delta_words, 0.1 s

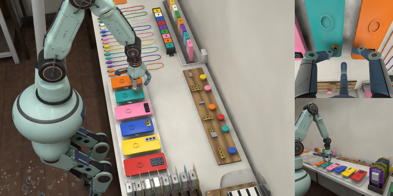R -119 1395 1447, 3 100 8, 25 -9 96, 44, tips 0 -26 142, 28 16 147, -28 16 146. Base. Camera 1458, -4 72 70, 100 6 0

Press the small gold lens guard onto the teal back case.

R right 2 down 15 away 7 tipaway 2 open 10t500485508i500500500m500500500
